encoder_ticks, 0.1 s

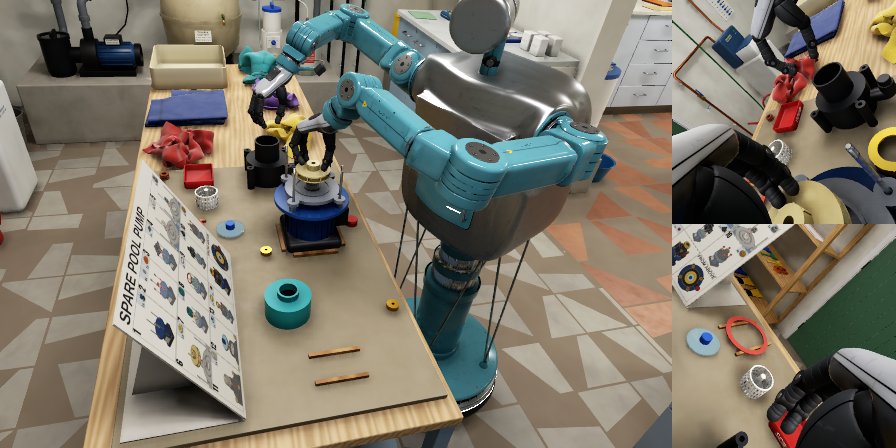R joints 46 101 -27 130 80 -62 40, 427 -388 213, 0 0 -100, 100 0 0, 29, tips 15 25 124, 24 69 126, 7 69 125. L joints 105 5 -81 94 79 -65 27, 447 -137 221, 0 -1 -100, -42 91 -1, 38, tips 14 -18 124, 24 -71 126, 6 -71 126. Torso joints 245. Base. Camera 954 649 735, -48 -65 -59, -83 55 7
2571,3200,1744,3531,2962,1347,2506,29,15,25,124,24,69,126,7,69,125,3239,2108,1124,3121,2944,1310,2358,38,14,-18,124,24,-71,126,6,-71,126,245,0,0,2048

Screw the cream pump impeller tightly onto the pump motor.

2569,3194,1749,3531,2958,1340,2508,29,15,25,124,24,68,126,7,69,125,3238,2098,1122,3089,2952,1316,2333,38,15,-19,124,24,-71,125,6,-71,126,246,0,0,2048
